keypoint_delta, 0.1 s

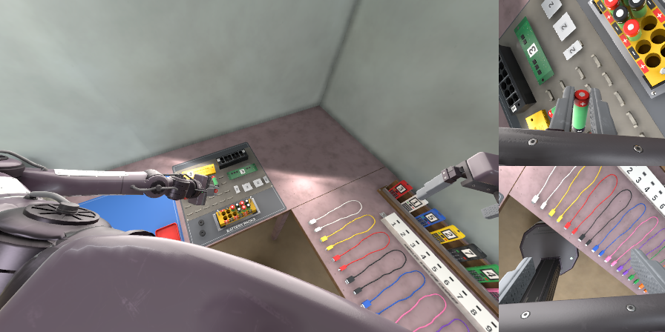R 430 352 157, 0 100 0, 94 0 -34, 110. L -148 690 362, 41 83 38, -21 49 -85, 17. Base. Head 20 54. Camera 1608, 0 81 58, 100 0 0

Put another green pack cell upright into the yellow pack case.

R500500500500500500500500500 L504502470532471531511476520 B500500500
